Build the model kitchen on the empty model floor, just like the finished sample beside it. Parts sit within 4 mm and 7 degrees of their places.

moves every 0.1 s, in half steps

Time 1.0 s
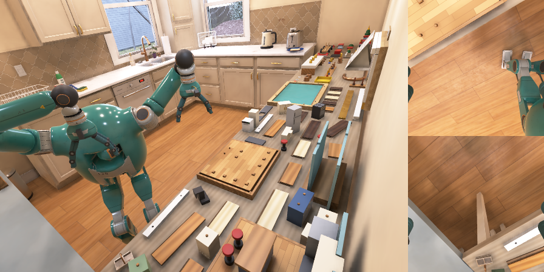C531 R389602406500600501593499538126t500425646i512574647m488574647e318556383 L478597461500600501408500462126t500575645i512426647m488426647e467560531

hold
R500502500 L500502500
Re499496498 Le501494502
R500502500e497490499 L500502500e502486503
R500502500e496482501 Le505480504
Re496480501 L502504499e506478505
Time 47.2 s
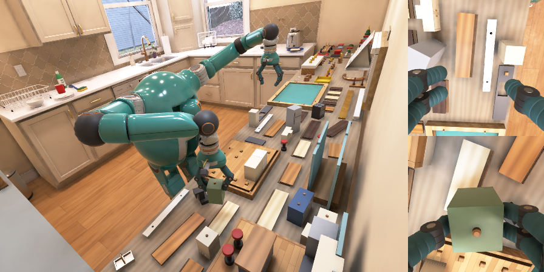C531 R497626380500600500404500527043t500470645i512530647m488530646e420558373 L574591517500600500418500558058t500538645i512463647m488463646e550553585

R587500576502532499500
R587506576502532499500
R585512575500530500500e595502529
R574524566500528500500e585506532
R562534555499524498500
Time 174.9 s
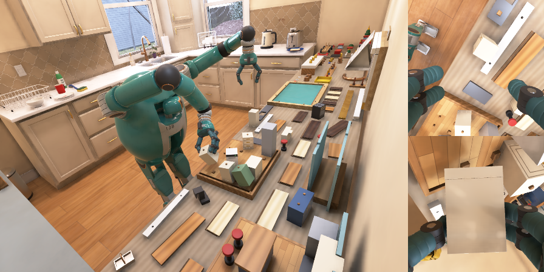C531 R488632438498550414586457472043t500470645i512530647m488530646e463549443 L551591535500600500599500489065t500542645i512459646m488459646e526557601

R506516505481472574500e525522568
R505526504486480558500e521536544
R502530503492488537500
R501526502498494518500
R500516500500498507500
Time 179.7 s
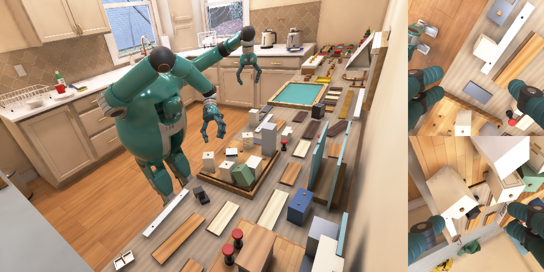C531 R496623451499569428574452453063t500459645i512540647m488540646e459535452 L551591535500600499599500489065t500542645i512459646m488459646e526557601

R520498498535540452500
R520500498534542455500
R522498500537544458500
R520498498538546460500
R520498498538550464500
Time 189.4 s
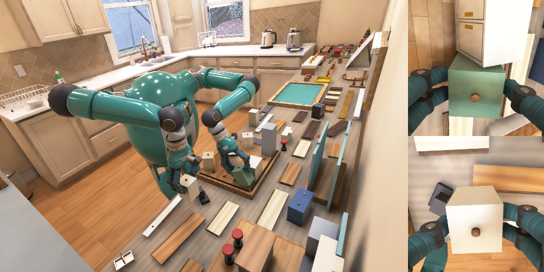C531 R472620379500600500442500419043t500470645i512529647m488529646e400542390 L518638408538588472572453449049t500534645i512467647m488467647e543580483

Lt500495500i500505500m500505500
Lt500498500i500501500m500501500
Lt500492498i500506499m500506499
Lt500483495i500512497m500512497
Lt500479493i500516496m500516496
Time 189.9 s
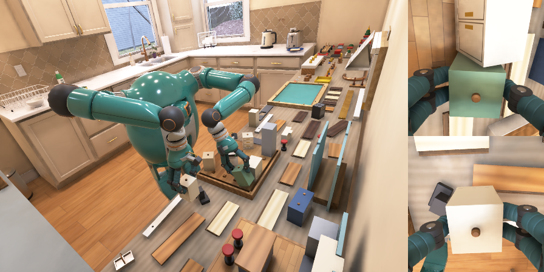C531 R472620379500600500442500419043t500470645i512529647m488529646e400542390 L518638408538588472572453449043t500530645i512470647m488470647e543580483

Lt500481494
Li500516496m500516496
Lt500482495
Lt500483495
Li500515497m500515497
L499494498t500483496
L499488496502500503500
L502482489508500512500t500484496m500514497
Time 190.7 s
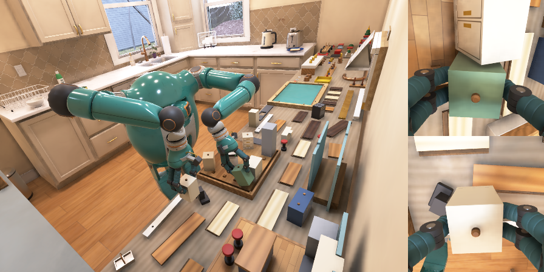C531 R472620379500600500442500419043t500470645i512529647m488529646e400542390 L518636408537589472572454448042t500530645i512470647m488470647e543579483

L505480482515500521500i500513497
L511484480520500530500t500484496m500513497
L515488483524498535500t500485496i500512497m500512497
L518492483523498533500
L517496486520500530500t500486496
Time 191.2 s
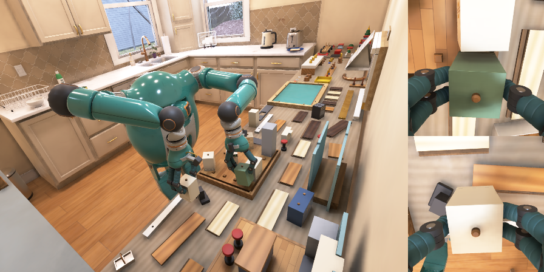C531 R472620379500600500442500419043t500470645i512529647m488529646e400542390 L521633404512599491581485443043t500530645i512470647m488470647e539578479

L512500489516500523500
L508500494509498513500
hold
L502498499500500500500
hold
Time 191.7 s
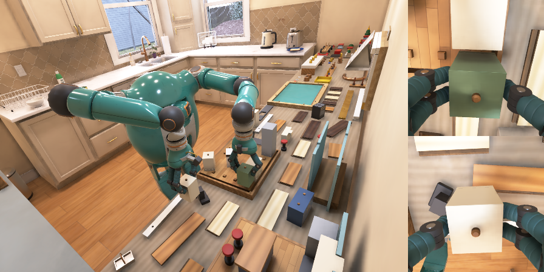C531 R472620379500600500442500419043t500470645i512529647m488529646e400542390 L522633402500600499582499443043t500530645i512471647m488470647e536579476

L500500500500500500500
hold
L501504504
L503506508
L506508508
L506508508501500502500
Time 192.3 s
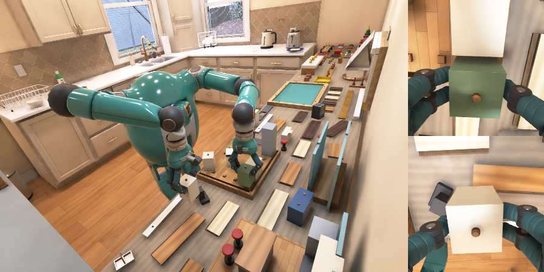C531 R472620379500600500442500419043t500470645i512529647m488529646e400542390 L523634404500600499582499443043t500530645i512471647m488470647e537580477

L503508508
L502508506
L502508503
L501510502
L500510500
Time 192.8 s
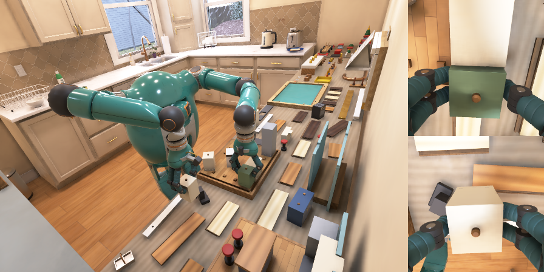C531 R472620379500600500442500419043t500470645i512529647m488529646e400542390 L523637405500600500582500443043t500530645i512471647m488470647e538581478

L500512500
L500512500
Rt500515496i500487497 L500512500
hold
L501504502502500499500
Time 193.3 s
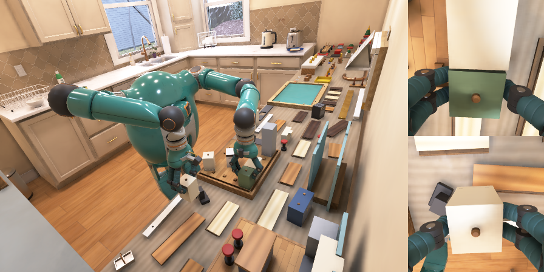C531 R472620379500600500442500419043t500470645i512529647m488529646e400542390 L523639405500600500582500443043t500530645i512471647m488470646e538582478

hold
hold
L500500500500500500500
hold
hold
hold
L500500500
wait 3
Lt500487497i500510498m500510498
Lt500495499i500504499m500504499
Lt500501500i500499500m500499500
Lt500502500i500498500m500498500
Lt500503500i500497500m500497500
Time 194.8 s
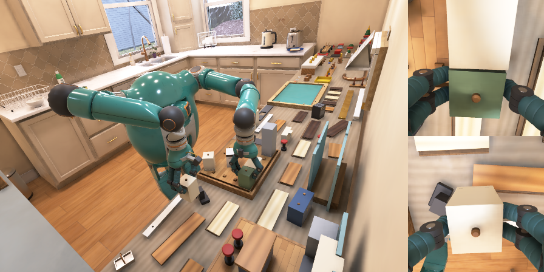C531 R472620379500600500442500419043t500470645i512529646m488529646e400542390 L523639405500600500582500443047t500532645i512469647m488469647e538582478

Lt500504500i500496500m500496500
Lt500506500i500494500m500494500
hold
hold
hold
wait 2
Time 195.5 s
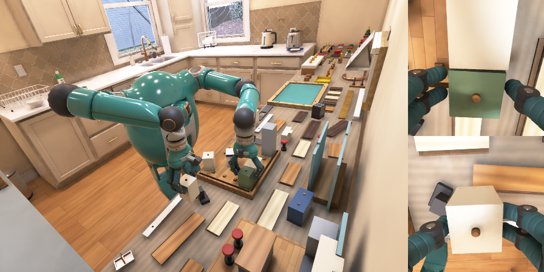C531 R472620379500600500442500419043t500470645i512529646m488529646e400542390 L523639405500600500582500443058t500538645i512463647m488463647e538582478

L497488499
L496474501t500504500i500496500m500496500
L497452502500504500500t500505500i500495500m500495500
L497436509501508502500m500496500
L495440525501522502500
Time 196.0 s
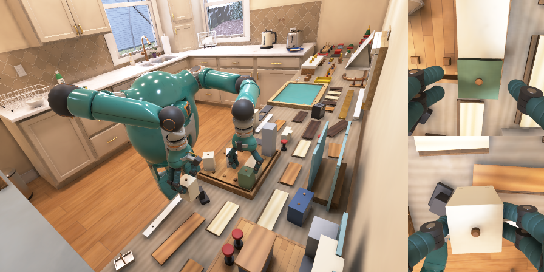C531 R472620379500600500442500419043t500470645i512529646m488529646e400542390 L522629406500600500580500440066t500542645i512459647m488459647e538577479

L495454542500538500500
L491474562500554500500
L489490576500568500500
L487498584501576502500
L487498584501576502500
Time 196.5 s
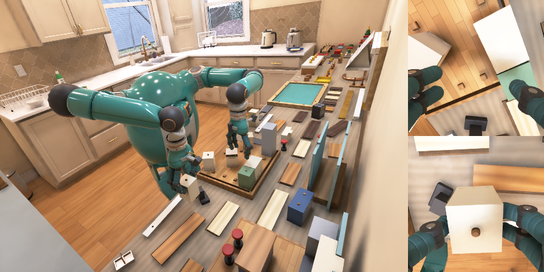C531 R472620379500600500442500419043t500470645i512529646m488529646e400542390 L520623423500600500538500408068t500543645i512458647m488458647e550575491

L489500576501568502500
L491500564501558502500
L492500544501540502500
L495500525500524500500
L498500511
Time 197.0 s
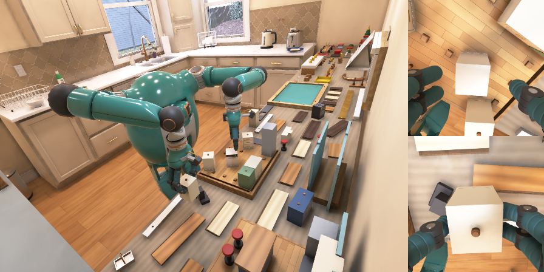C531 R472620379500600500442500419043t500470645i512529646m488529646e400542390 L518623438500600500492500400068t500543645i512458647m488458647e556576502

hold
hold
hold
L491508501
L482518502
L480534502
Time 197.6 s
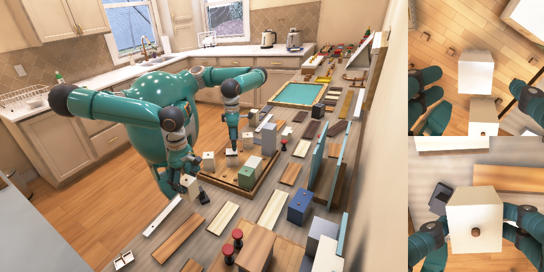C531 R472620379500600500442500419043t500470645i512529646m488529646e400542390 L516624439500600500491500400068t500543645i512458647m488458647e556577502

L482546502
L489554502
L497552499t500496500i500504500m500504500
L500538500t500495500i500505500m500505500
L500524500t500495500m500505500
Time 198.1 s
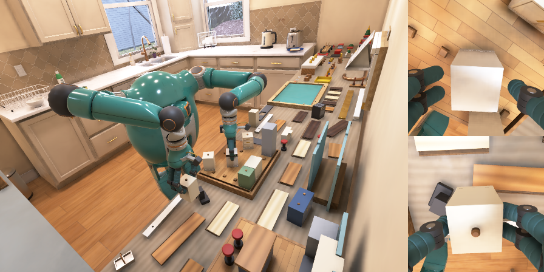C531 R472620379500600500442500419043t500470645i512529646m488529646e400542390 L514637439500600500491500400063t500541645i512460647m488461647e556584501

L500512500t500495500i500505500m500505500
Lt500495500i500504500m500504500
Lt500498500m500502500
Lt500495500i500504500m500504500
Lt500497500
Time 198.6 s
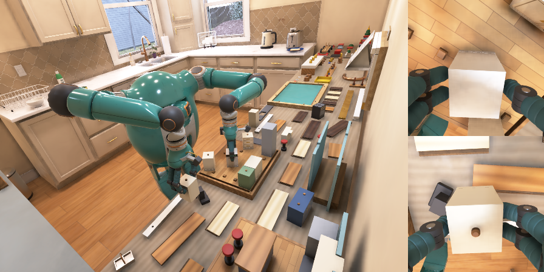C531 R472620379500600500442500419043t500470645i512529646m488529646e400542390 L514639439500600500491500400051t500534645i512466647m488466647e556584501

Lt500495500i500505500m500505500
Lt500496500i500505500m500505500
Lt500492499i500507499m500506499
Lt500484496i500512497m500512497
Lt500481494i500514496m500514496
Lt500484495i500512497m500512497
Lt500484496
Lt500486497i500511498
Lt500487497m500511498
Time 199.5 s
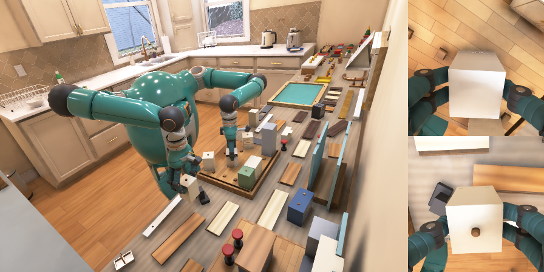C531 R472620379500600500442500419043t500470645i512529646m488529646e400542390 L514638439500600500491500400043t500530645i512470646m488470646e556584501

L498496501i500510498m500510498
L500486500t500488497i500509498m500509498
L502468499500504500500
L506442498500514500500
L513422498500530500500t500489497
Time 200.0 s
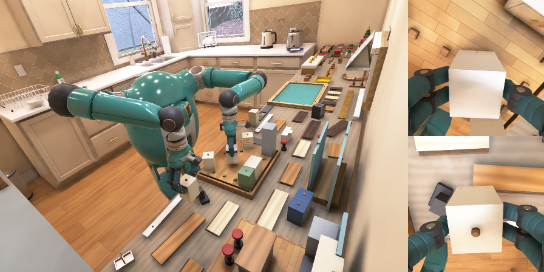C531 R472620379500600500442500419043t500470645i512529646m488529646e400542390 L514631439500600500487500401043t500530645i512470646m488470646e556581501

L525422495500550500500
L534436493501568502500
R500500500 L540460492500580500500
L542484491500586500500t500488497
L545496491500588500500
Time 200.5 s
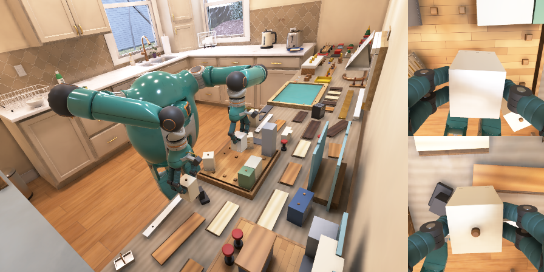C531 R472620379500600500442500419043t500470645i512529646m488529646e400542390 L523617437500600501430500428043t500530645i512470646m488470646e556574503

L545498491500590500500e505484511
L545500491497590499500e504480512
L543500492497590499500e504492509
L543500492500590500500e502500506
L543502492500588500500
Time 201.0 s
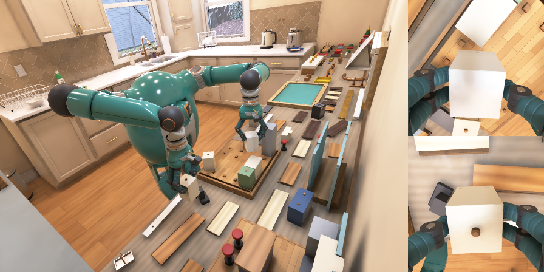C531 R472620379500600500442500419043t500470645i512529647m488529646e400542390 L536618435500600501400500505043t500530645i512470646m488470646e557572505

L539498490499580498500
L534502493499570498500
L521514495500550500500
L515530497500530500500
L506550498500514500500
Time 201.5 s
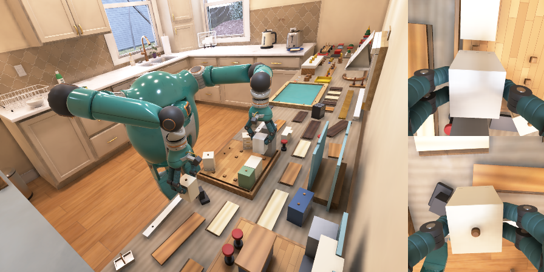C531 R472620379500600500442500419043t500470645i512529646m488529646e400542390 L543621433500600500417500556043t500530645i512470646m488470646e558574505

L503562501
L500554500
L498534501
L498514501
hold
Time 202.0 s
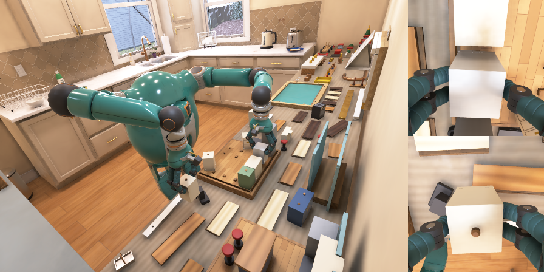C531 R472620379500600500442500419043t500470645i512529646m488529646e400542390 L544632433500600500418500558043t500530645i512470646m488470646e558580506

L500500500
hold
hold
L498502497
L497506495
L495508493
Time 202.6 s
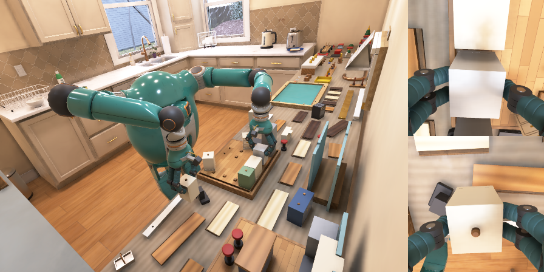C531 R472620379500600500442500419043t500470645i512529646m488529646e400542390 L543633432500600500418500558043t500530645i512470646m488470646e558580505

L494506495
L494506495
L495506493
L495508493
L495508493
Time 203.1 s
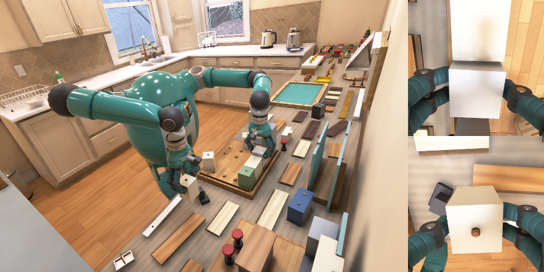C531 R472620379500600500442500419043t500470645i512529646m488529646e400542390 L542635430500600500418500558043t500530645i512470646m488470646e557581504

L498508497
L500510500
L500510500
L500510500500502500500
L500512500
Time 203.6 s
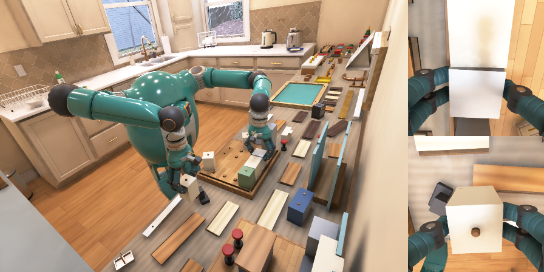C531 R472620379500600500442500419043t500470645i512529646m488529646e400542390 L542638430500600500419500558043t500530645i512470646m488470646e557582503

L500512500
L500508500
hold
hold
L500500500
hold
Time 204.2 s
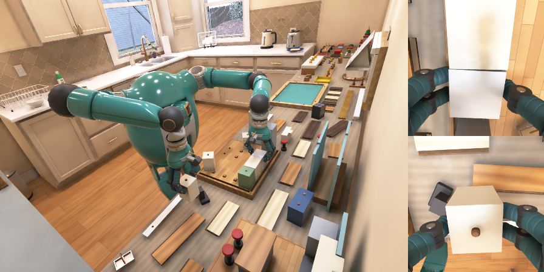C531 R472620379500600500442500419043t500470645i512529646m488529646e400542390 L541639430500600500419500558043t500530645i512470646m488470646e557583503

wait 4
Lt500494499i500504500m500504500
Lt500499500i500501500m500501500
Lt500502500i500499500m500499500
Lt500503500i500497500m500497500
Lt500504500i500496500m500496500
Lt500506500i500494500m500494500
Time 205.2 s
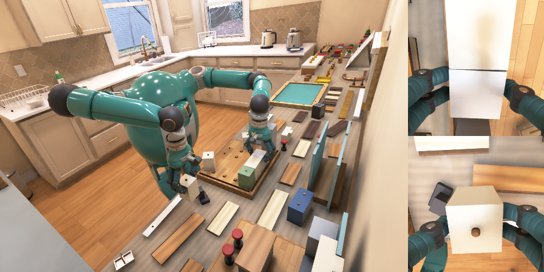C531 R472620379500600500442500419043t500470645i512529646m488529646e400542390 L541639430500600500419500558049t500534645i512468647m488468646e557583503

hold
hold
hold
hold
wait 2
L500486500
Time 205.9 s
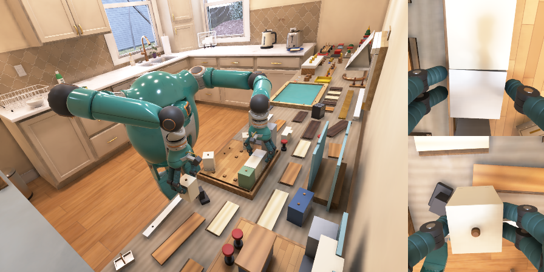C531 R472620379500600500442500419043t500470645i512529646m488529646e400542390 L541639430500600501419500558058t500538645i512463647m488463646e557583503

L500470500t500504500i500496500m500496500
L500444500500498500500t500505500i500495500m500495500
L499424503500494500500t500504500
L500410510500482500500
L500410522500468500500
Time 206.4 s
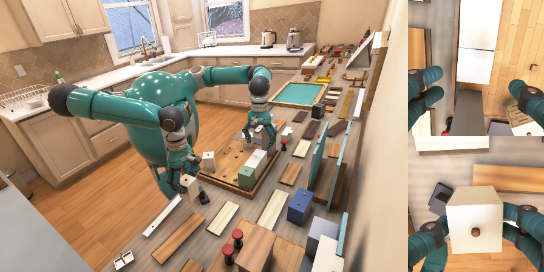C531 R472620379500600500442500419043t500470645i512529646m488529646e400542390 L542620431500600500413500550067t500543645i512459647m488459646e557575504

L499426534500448500500
L499446544501430502500e512458538
L499470552501420502500e513460547
L499488554500414500500e515474553
L499500554500412500500e513486551
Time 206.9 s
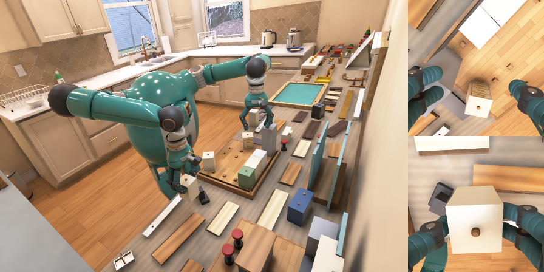C531 R472620379500600500442500419043t500470645i512529646m488529646e400542390 L541610445500600500402500482067t500543645i512458647m488458646e560565515

L500500553501412502500
L500500553501414502500
L499502554501414502500
L500508556503412501500
L500520553503414501500
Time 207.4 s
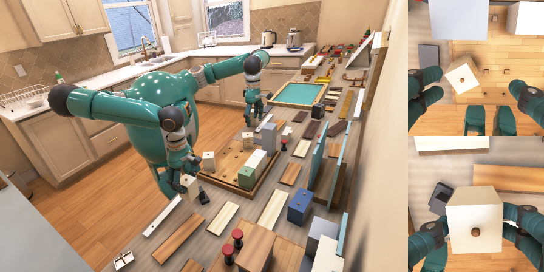C531 R472620379500600500442500419043t500470645i512529646m488529646e400542390 L541611460500600500446500416067t500543645i512458647m488458646e563563529

L500538549500422500500
L499552542500432500500
L500546529500452500500
L500530517500472500500
L500514507500486500500
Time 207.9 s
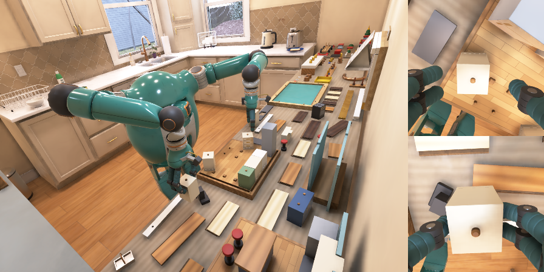C531 R472620379500600500442500419043t500470645i512529646m488529646e400542390 L541621468500600500490500401067t500543645i512458647m488458646e564565540

hold
L500500500
hold
L498500501
L492508503
L485518506501502502500e500500500
L483534504
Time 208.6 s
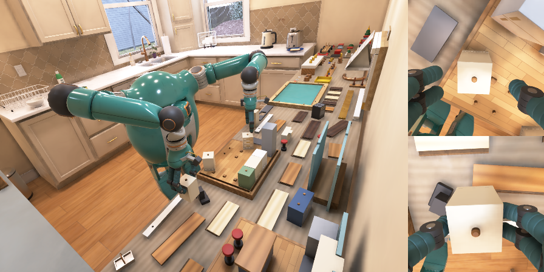C531 R472620379500600500442500419043t500470645i512529646m488529646e400542390 L540624469500600500490500400067t500543645i512458647m488458646e564565540

L485546503
L492556503502500499500
L498552501t500496500i500504500m500504500
L499540503t500495500i500505500m500505500
L500524500t500495500i500505500m500505500
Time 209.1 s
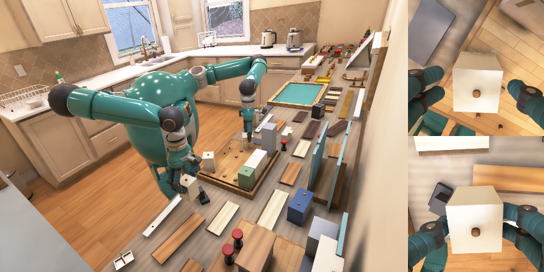C531 R472620379500600500442500419043t500470645i512529646m488529646e400542390 L538636469500600501490501401062t500540645i512461647m488461646e565571539

L500512500t500495500i500505500m500505500
Lt500494500i500504500m500504500
Lt500498500i500502500m500502500
Lt500495499i500504499m500504499
Lt500497500i500503500m500503500
Lt500495500i500505500m500505500
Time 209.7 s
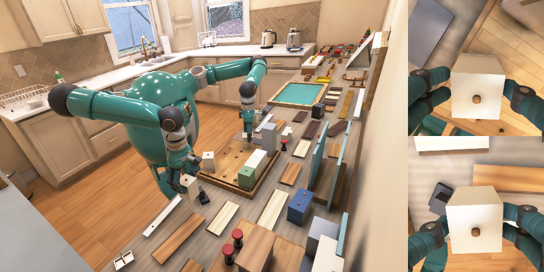C531 R472620379500600500442500419043t500470645i512529646m488529646e400542390 L538638469500600501490501401049t500533645i512467646m488467646e565572539

Li500504501m500504501
Lt500499500i500501500m500501500
Lt500491498i500507499m500506499
Lt500483495i500513497m500512497
Lt500481495i500514497m500513497
Rt500514497i500486496 Li500514497m500514497
Lt500485496i500513497m500513497
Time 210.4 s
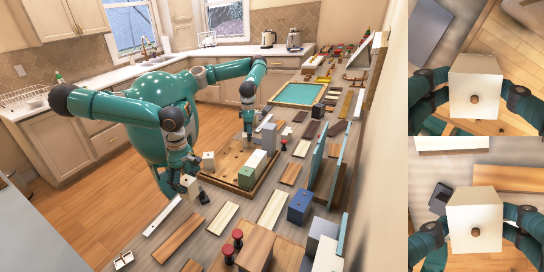C531 R472620379500600500442500419043t500470645i512529646m488529646e400542390 L538638469500600501490501401042t500529645i512469647m488470646e565572539

Lt500486496i500512497m500512497
L500498500t500488497i500511498m500510498
L500486500
Ri500488497 L500470500t500489497i500510498
L500446500m500509498
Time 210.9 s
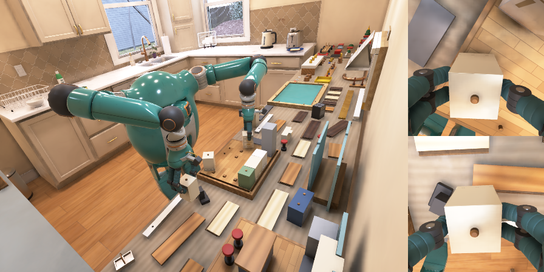C531 R472620379500600500442500419043t500469646i512529646m488529646e400542390 L538635469500600501490501401043t500530645i512469647m488470646e565570539

Rm500488497 L499426498500504500500
L502412492500514500500
L503408486500526500500e493460490
L506406477500546500500e492462478
L509408467500564500500e493470466
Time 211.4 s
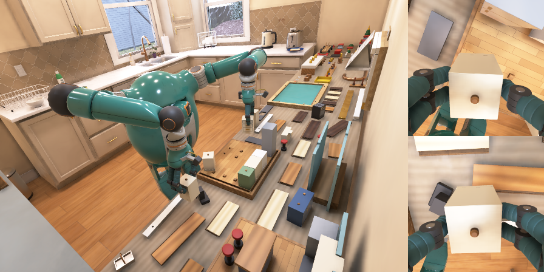C531 R472620379500600500442500419043t500469646i512529646m488529646e400542390 L539611466500600500469500405043t500530645i512469647m488470646e563561537

L512424460500576500500e495482457
L514440457498582501500e493488454
L513462455498586501500
L511484456500586500500
L512500458500584500500e493496461
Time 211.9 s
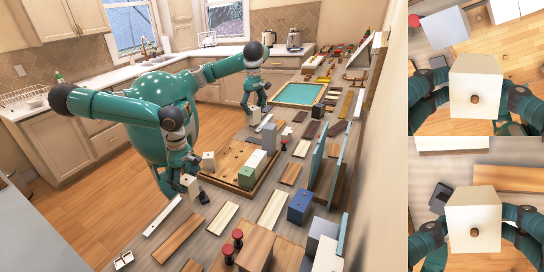C531 R472620379500600500442500419043t500469646i512529646m488529646e400542390 L542598455500600501412500452043t500530645i512469647m488470646e561559524

L514498457499584498500e491490465
L514498457497586499500e491498462
L514500457497586499500
L512500458499580498500e489498466
L510500462499574498500e487488470
